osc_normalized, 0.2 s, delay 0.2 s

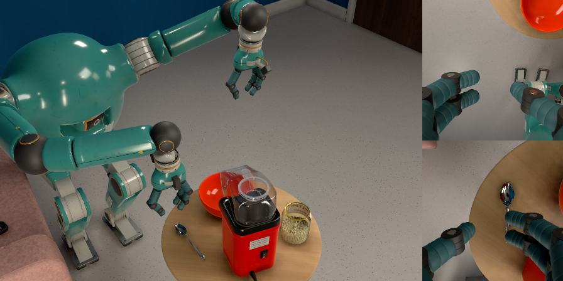R 608 40 135, -4 0 -100, 0 100 0, 31, tips 0 -27 145, 12 21 147, -12 21 147. L 485 373 296, -12 -1 -99, 0 -100 1, 32, tips 0 28 145, 12 -22 146, -12 -22 146. Camera 1370 -345 1024, -65 44 -62, 57 82 -2

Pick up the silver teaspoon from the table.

[0.069, 0.053, -0.154, 0.000, 0.000, 0.000, 0.61, 0.000, -0.008, 0.004, 0.000, 0.012, 0.005, 0.000, 0.012, 0.005, 0.000, 0.000, 0.000, 0.000, 0.000, 0.000, 0.53, 0.000, 0.039, 0.015, 0.000, -0.043, 0.009, 0.000, -0.043, 0.009]
